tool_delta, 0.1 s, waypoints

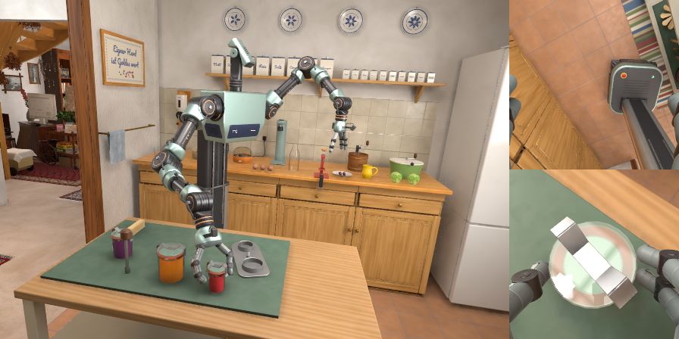R -90 543 849, 31 80 -52, -86 0 -51, 74, tips 0 -46 146, 12 45 147, -12 45 147. L 456 258 1636, 0 100 0, -65 0 -76, 126, tips 0 75 145, 12 -74 147, -12 -74 147. Base. Camera 604, 1 24 97, 100 -5 0

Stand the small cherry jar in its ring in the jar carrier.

R500500501500498501491t500504500i500495500m500496500 L500500501500500500500 B499500500
